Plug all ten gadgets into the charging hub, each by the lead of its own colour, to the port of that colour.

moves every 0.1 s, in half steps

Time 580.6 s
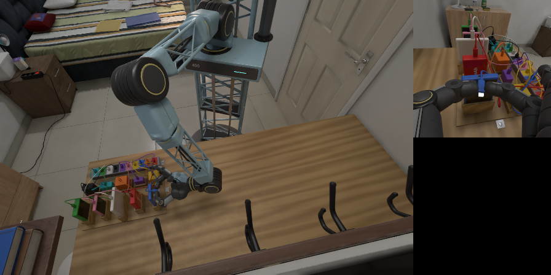C554 R435712333407536501500497600008t500482657i530602673m500514660r470602673e455584358

R493492485498516501500
R494496479498524501500
R492498476497528500500
R490500475497528500500
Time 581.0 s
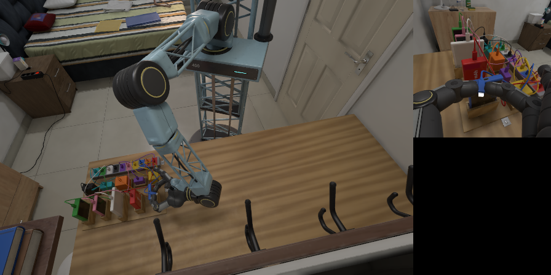C554 R434712329408536518518499598008t500482658i530602673m500514660r470602673e454586358

R490502475496526501500
R493504478497524500500
R493506485498518501500
R495504491498510501500
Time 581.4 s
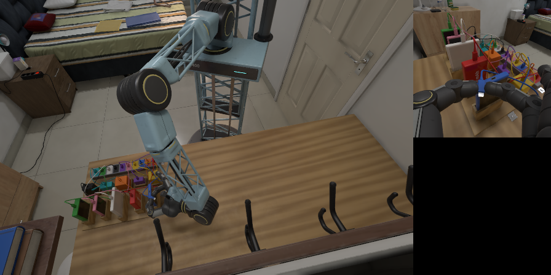C554 R432713325412536532534500594008t500482658i530602673m500514660r470602673e455592357

R498504497
hold
R500500500
hold
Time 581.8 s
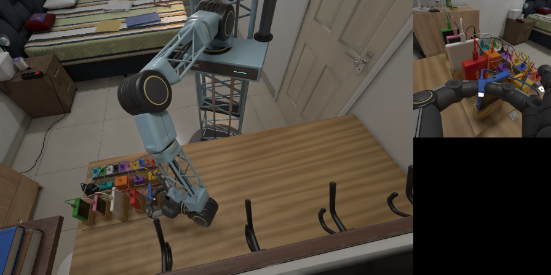C554 R432713325412536532534501594008t500482658i530602673m500514660r470602673e455593357

Rt500502499m500497498
Rt500501500m500499500
Rt500499500m500501500
hold
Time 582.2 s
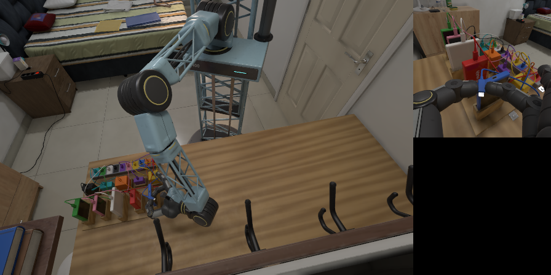C554 R432713324412536532534501594010t500481658i530602673m500515661r470602673e455593357

Rt500498500
Rm500501500
Rt500497500m500503500
Rt500497500
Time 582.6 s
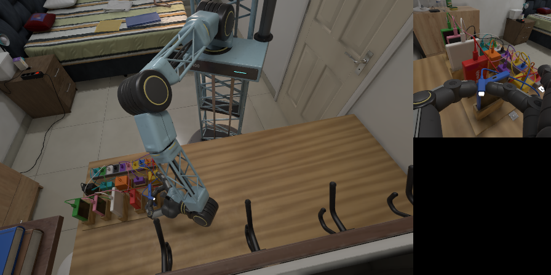C554 R432713325412536532534501594014t500479658i530602673m500516661r470602673e455593357

Rt500498500i500506496m500503500r500506496
Rt500501500i500514491r500514491
Rt500501500i500517488m500501499r500516490
Ri500515489r500513491
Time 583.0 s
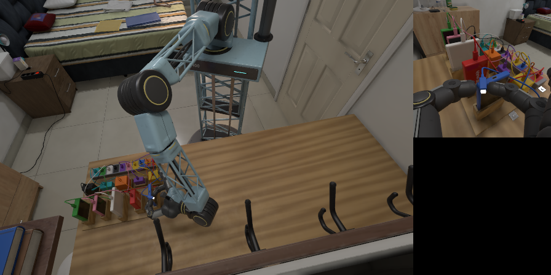C554 R432713325412536532534501594016t500479658i530616664m500519660r470616664e455593357

Rr500510492
Ri500505496r500507494
Ri500503498
Rt500498500i500503498m500502500
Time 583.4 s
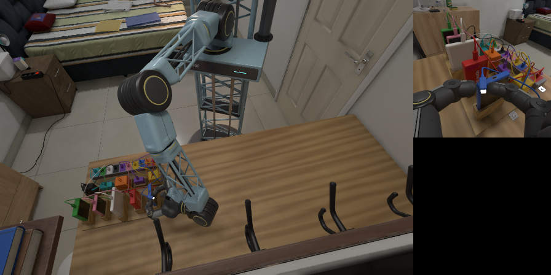C554 R432713325412536532534501594016t500479658i530623658m500519660r470624658e455593357

R504494499t500497500m500503500
R507488499499500496500
R504482499495500484500e465464520
R498478501492502473500
